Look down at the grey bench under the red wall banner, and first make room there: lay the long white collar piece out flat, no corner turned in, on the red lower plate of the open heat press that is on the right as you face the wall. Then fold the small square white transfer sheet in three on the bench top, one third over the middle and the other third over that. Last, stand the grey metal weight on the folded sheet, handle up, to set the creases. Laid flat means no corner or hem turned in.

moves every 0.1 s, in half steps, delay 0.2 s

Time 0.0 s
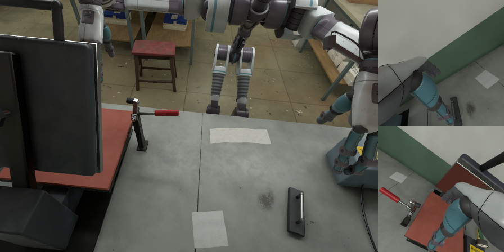C551 R435604395500600499491499400119t521486652i530630654m506630655e415599521 L592597320499600500509500600119t522514652i530370654m506370654e683596397

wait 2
R500502500 L500502500
Re500498500 Le504496503
R500502500e501496502 Le505492504
Re501496502 L500500500e505488504
Re501498502 Le505490506
R500504500e501496502 L502506499e505488506
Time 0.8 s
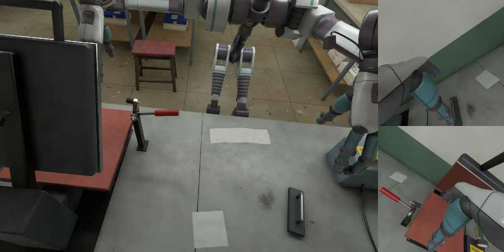C551 R435604395500600499491499400119t521486652i530630654m506630655e415599521 L592597319499600499509501600119t522514652i530370654m506370654e684595398

Re502492504 Le506482508
Re502494504 Le506484508
Re503490505 L498500501e507478510
R500504500e503490505 Le506478511
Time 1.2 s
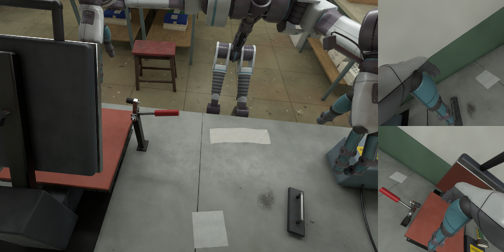C551 R435604395500600499491499400119t521486652i530630654m506630655e415597522 L592598319500600500509500600119t522514652i530370654m506370654e685591400

R500502500e504488507 L500502500e507474512
Re504486507 Le507474514
Re505484509 L500504500e506474515
Re505480509 Le506470515
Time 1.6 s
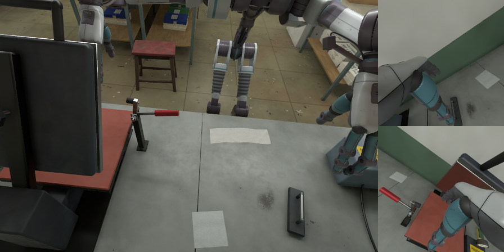C551 R435604395500600499491499400119t521486652i530630654m506630655e416595524 L592598319500600500509500600119t522514652i530370654m506370654e686586402

Re505478509 Le504470516
Re506476511 Le502470517
Re504472512 Le503466519
Re504472512 Le501468520
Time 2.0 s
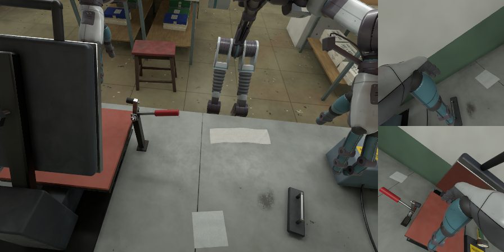C551 R435604395500600500491500400119t521486652i530630654m506630655e417590526 L592598319500600500509500600119t522514652i530370654m506370654e687580405

Re506474511 L503502501e500470521
R500498500e505476509 Le499470519
Re504480507 L500498500e498474517
R501500502e503486505 Le498482513
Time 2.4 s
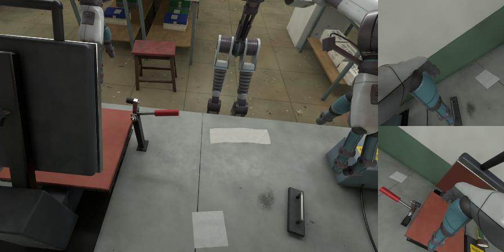C551 R435604394500600500491500400119t521486652i530630654m506630655e418584528 L592598319499600500509500600119t522514652i530370654m506370654e687573409

Re503488505 L500494500e498480513
Le498484510
R500496500 L500494500
hold
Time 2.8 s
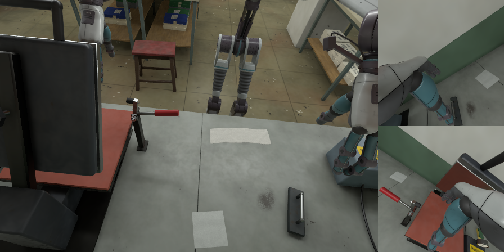C551 R435604395500600500491500400119t521486652i530630654m506630655e418581529 L592598320499600500509500600119t522514652i530370654m506370654e686569412

hold
hold
L500494500
hold
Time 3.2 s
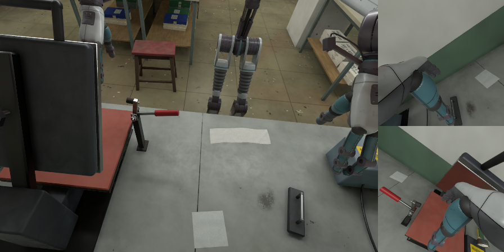C551 R435604395500600500491500400119t521486652i530630654m506630655e418582529 L592598320499600500509500600119t522514652i530370654m506370654e686569412

hold
E503510
E507526
E510538
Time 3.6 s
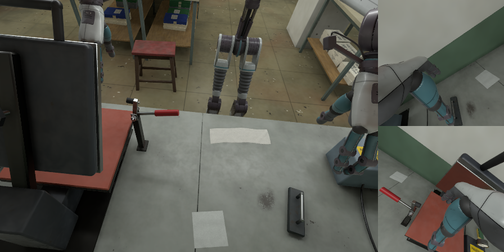C551 R435604395500600500491500400119t521486652i530630654m506630655e418581529 L592598320499600500509500600119t522514652i530370654m506370654e686569412

E509533
hold
hold
hold
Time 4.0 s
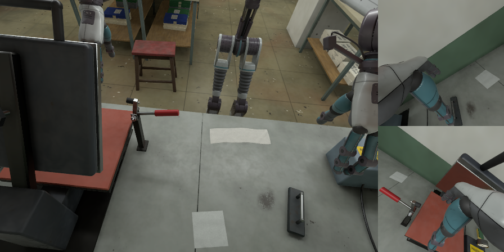C551 R435604395500600500491500400119t521486652i530630654m506630655e418581529 L592598319499600500509500600119t522514652i530370654m506370654e686569412

hold
hold
hold
R518506505500504500500t500501500i500499500m500499500
R538516511502506499500t500504501i500496501m500495500
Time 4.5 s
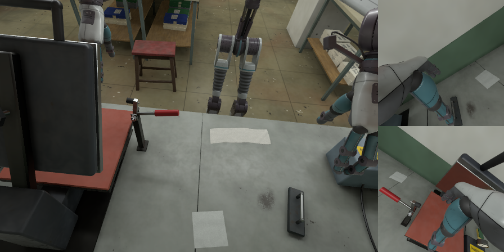C551 R435604395500600500491500400119t521486652i530630654m506630655e418581529 L592598320499600500509500600119t522514652i530370654m506370654e686569412

R564528518503510496500t500507501i500493501m500492500
R582534523503514496500t500509501i500491501m500490500
R592540527503518496500t500511500i500490500m500490500
R595540528503518496500t500511500i500490500m500489500
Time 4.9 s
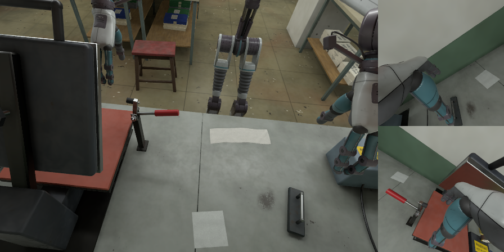C551 R447609398502600501484501401108t522494653i530622655m506622654e419584530 L592597320499600500509500600119t522514652i530370654m506370654e686569412

R597540527503518496500t500511500i500490500m500489500
R599542526503518496500t500510500i500490500m500489500
R599542526505518496500t500511500i500489500m500489500
R599544526505518496500t500511500i500490500m500489500
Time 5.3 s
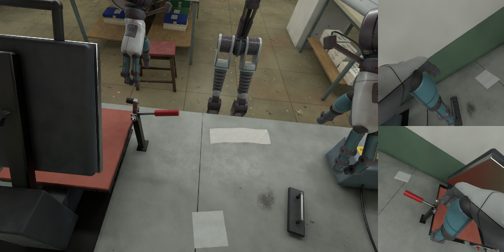C551 R468618404504600502470503405081t522507653i530608655m506608654e421590527 L592597320499600500509500600119t522514652i530370654m506370654e686569412

R597544523504520498500t500510500i500490500m500489500
R596548521504522498500t500510500i500490500m500489500
R598552516502524499500t500509500i500489500m500489500
R596554512502526499500t500509500i500494500m500495500
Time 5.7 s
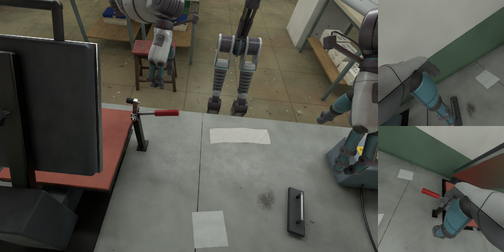C551 R488627409507600503456506410054t521520653i530595655m506594655e427606518 L592597320499600500509500600119t522514652i530370654m506370654e686569412

R596556507500528500500t500502500i500494500m500496500
R592558503500530500500t500503500m500498500
R580554500500528500500t500501500m500499500 L500500500
R564544496498526501500t500509498i500494498m500497499e565558454
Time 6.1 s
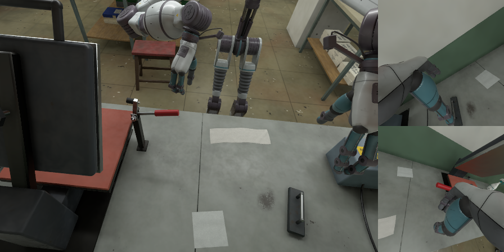C551 R508639411508600502439506421040t522527653i530587655m506587655e441626504 L592597320499600500509500600119t522514652i530370654m506370654e686569412

R556540496498524501500t500502500i500500499m500499500e528506447
R551538496499520503500i500502500e490450432
R544538495501520502500e474420422
R541534494500520500500e480416416
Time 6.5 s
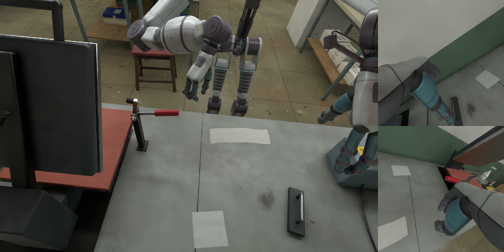C551 R521648410507600499426504433035t521530653i530585654m506586654e448629492 L592597320499600500509500600119t522514652i530370654m506370654e686568412

R541534494500520500500e492420413
R544536495500520500500e506424409
R547536491499522498500e519428405
R548538493500524500500e532438408
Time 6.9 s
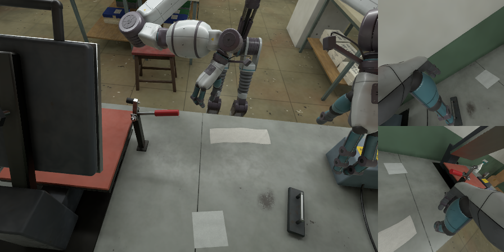C551 R530656408506600496416503445036t521530653i530586654m506586654e447612474 L592598320499600500509500600119t522514652i530370654m506370654e686568412

R556546491500528500500e554448399
R569554487498532501500e577454391
R576560488499534503500e594470394
R576558488497536504500e599488409
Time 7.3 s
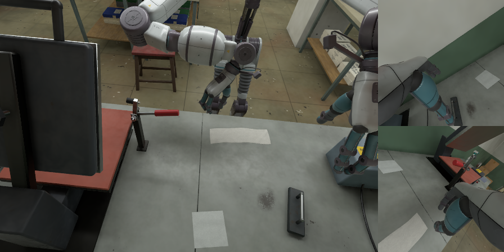C551 R542666406505600494407502463036t521530653i530586654m506586654e458601453 L592597320499600500509500600119t522514652i530370654m506370654e686568412

R564548490498530501500e585500436
R548536493498522501500e563506459
R527518496500512500500e536504478
hold
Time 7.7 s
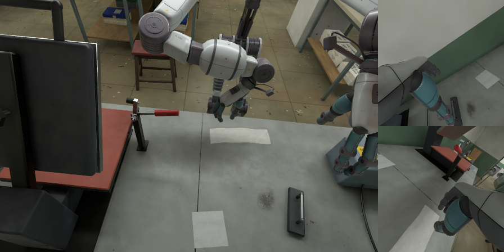C551 R555676404501600491401500484036t521530653i530586654m506586654e475600438 L592598319499600500509500600119t522514652i530370654m506370654e686568412

R500502500
hold
hold
R496512495502504499500
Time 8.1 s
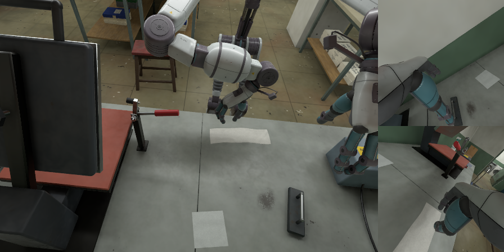C551 R557677404501600492401500486036t521529653i530586654m506586654e477600437 L592597320499600500509500600119t522514652i530370654m506370654e686568412

R487528491504506500500
R476550482506510499500
R468566475509514500500e498518510
R469570477511512499500
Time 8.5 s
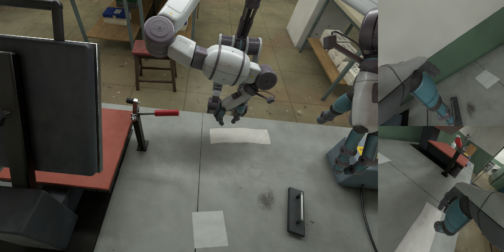C551 R554683402501600494400500490036t521529653i530586654m506586654e477603438 L592597320499600500509500600119t522514652i530370654m506370654e686568412

R478558482506508499500
R489544490502506499500
R496530495
R497522499500500500500
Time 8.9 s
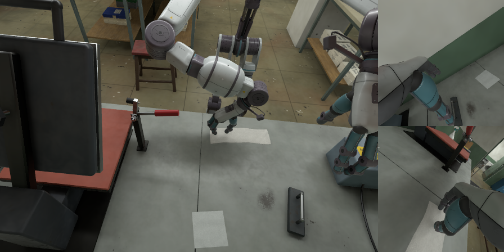C551 R549696398501600500400501497036t521529653i530586654m506586654e478607440 L592597319499600500509500600119t522514652i530370654m506370654e686568412

R498520501
R501516502
hold
hold
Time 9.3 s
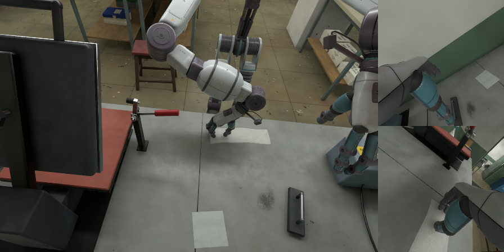C551 R549699398501600500400501498036t521530653i530586654m506586654e479609441 L592597320499600500509500600119t522514652i530370654m506370654e686568412

hold
R500508500t500501500
Rt500504500i500497500m500496500
Rt500505500i500496500m500495500
Rt500505500m500495500
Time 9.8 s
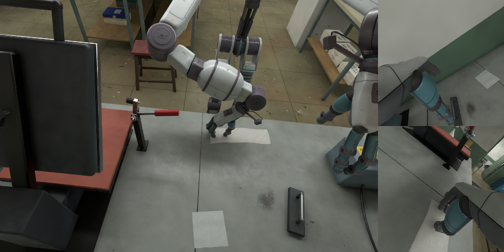C551 R549699398501600500400501498036t521530653i530587654m506586654e479609441 L592598320499600500509500600119t522514652i530370654m506370654e686568412

Rt500505500i500495500m500495500
Rt500505500i500495500m500495500
Rt500505500i500495500m500495500
Rt500505500i500494500m500495500
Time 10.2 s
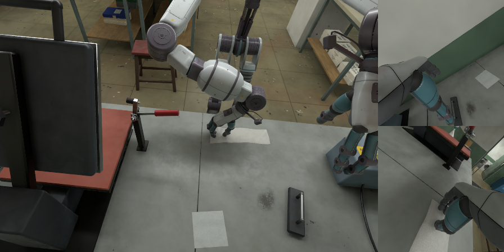C551 R549699398501600500400501498028t521534654i529585655m506579655e479609441 L592597320499600500509500600119t522514652i530370654m506370654e686568412

Rt500506500i500494500m500495500
Rt500506500i500493500m500495500
Rt500506500i501492499m500495500
Rt500506500i501491499m500495500
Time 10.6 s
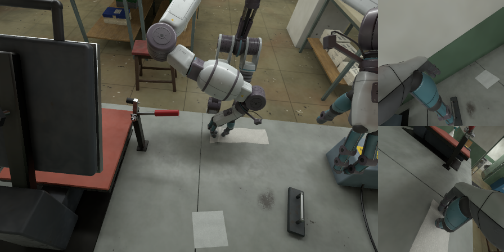C551 R549699398500600499400500498017t521540654i529582656m506573655e479609440 L592597320499600500509500600119t522514652i530370654m506370654e686568412

Rt500506500i500491499m500495500
Rt500505500i500494500m500495500
Rt500506500i500494500m500495500
Rt500507500i500494500m500494500
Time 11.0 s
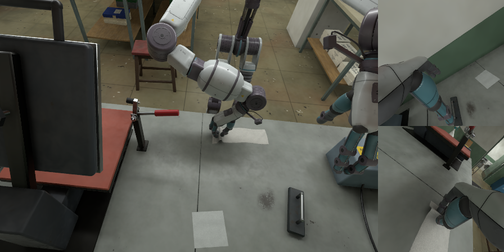C551 R549699398501600499400501498003t521547654i530573655m506567655e479609441 L592597320499600500509500600119t522514652i530370654m506370654e686568412

Rt500508499i500494500
Ri500494500
Rt500506498i500493499
Rt501514496i499493497m500496498
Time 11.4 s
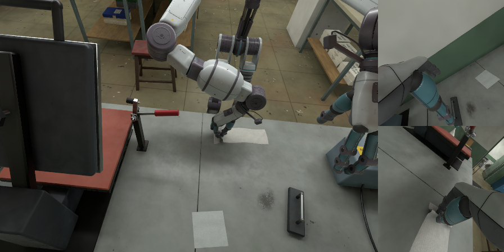C551 R549699398502600500400502497000t521549655i530567655m506562655e478609441 L592597320499600500509500600119t522514652i530370654m506370654e686568412

Rt502524492i499487494m501493496
Rt503533487i499482491m501491494
Rt503532487
Rm501490495
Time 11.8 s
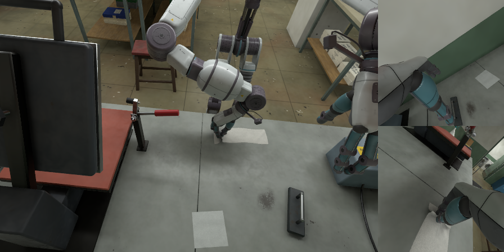C551 R549699398502600500400502497000t521550655i530566655m506561655e478609441 L592597320499600500509500600119t522514652i530370654m506370654e686568412

hold
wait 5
R498508501e503496496
hold
hold
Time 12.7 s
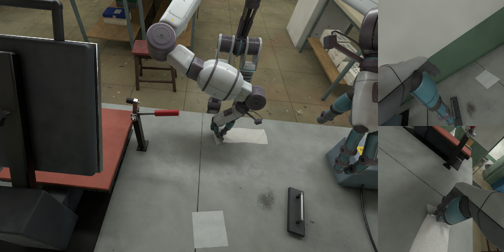C551 R549699398502600500400502497000t522551654i533565655m507562655e478609441 L592597320499600500509500600119t522514652i530370654m506370654e686568412

hold
hold
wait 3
R503490501
R512470501500498500500
